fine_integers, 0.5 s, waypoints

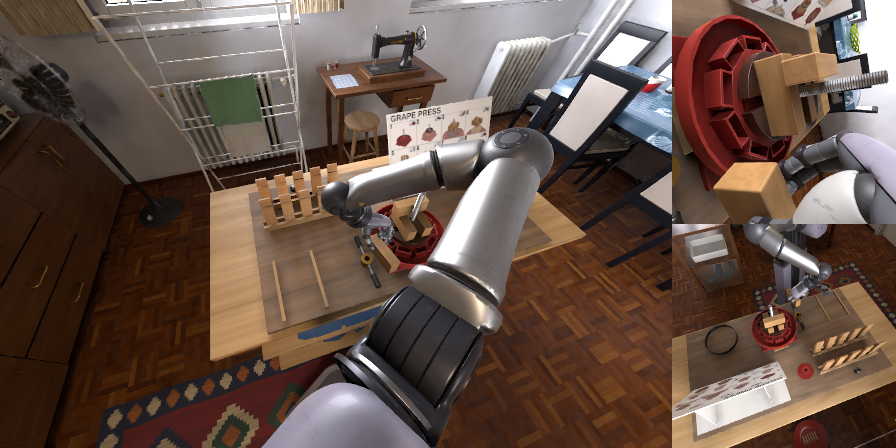R 254 -373 154, -37 13 -92, -29 -96 -2, 23, tips 12 20 104, 20 55 106, 5 56 105, -8 36 47. Base. Head -46 53. Camera 102 -56 684, 42 -43 -80, -72 -70 0
25445,-37250,15353,-29689,4259,6085,2288,1243,2027,10428,1956,5546,10565,489,5603,10476,-832,3569,4722,0,0,0,-7979,9252

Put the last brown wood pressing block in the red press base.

21251,-43100,19259,-26432,12125,5032,854,1438,3874,9843,1829,4543,10255,463,4846,10195,-827,3483,4800,-1,19,10,-7975,9251
